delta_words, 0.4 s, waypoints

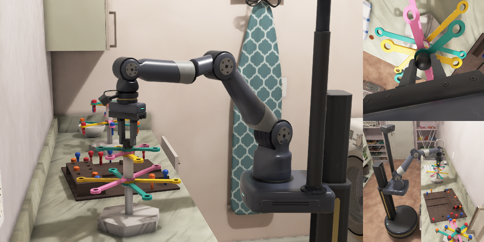R -166 358 1509, 0 100 -1, -86 0 51, 31. Base. Camera 633, 0 19 98, 100 0 0

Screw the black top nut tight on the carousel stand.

R up 1 cw 16 tipright 1 close 31 B500499500
